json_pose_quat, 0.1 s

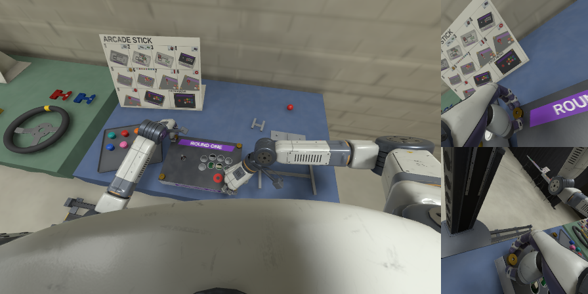R 275 -71 75, 1 0 -100, -46 89 -1, 26, tips 15 26 125, 24 67 126, 6 68 125, -10 41 65, -21 38 58. L 530 195 76, 0 -1 -100, -100 0 0, 22, tips 16 -28 124, 24 -65 125, 6 -67 125, -9 -40 58, -22 -40 53. Base. Head -3 62. Camera 114 -3 728, 47 -2 -88, -5 -100 0
{"right": {"position": [0.275, -0.071, 0.075], "rotation": [0.004, -0.237, 0.972, -0.003], "gripper": 0.026, "thumb": [0.015, 0.026, 0.125], "index": [0.024, 0.067, 0.126], "middle": [0.006, 0.068, 0.125], "ring": [-0.010, 0.041, 0.065], "little": [-0.021, 0.038, 0.058]}, "left": {"position": [0.530, 0.195, 0.076], "rotation": [0.005, 0.707, -0.707, 0.003], "gripper": 0.022, "thumb": [0.016, -0.028, 0.124], "index": [0.024, -0.065, 0.125], "middle": [0.006, -0.067, 0.125], "ring": [-0.009, -0.040, 0.058], "little": [-0.022, -0.040, 0.053]}, "base": [0.000, 0.000, 0.000], "head": [-0.050, 1.080]}

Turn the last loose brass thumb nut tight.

{"right": {"position": [0.275, -0.069, 0.076], "rotation": [0.001, -0.449, 0.894, -0.001], "little": [-0.021, 0.039, 0.059]}, "left": {"position": [0.530, 0.193, 0.076], "rotation": [0.001, 0.848, -0.530, 0.001], "gripper": 0.021, "thumb": [0.017, -0.030, 0.123], "index": [0.024, -0.064, 0.125], "middle": [0.006, -0.066, 0.125], "ring": [-0.010, -0.041, 0.058], "little": [-0.022, -0.041, 0.053]}}
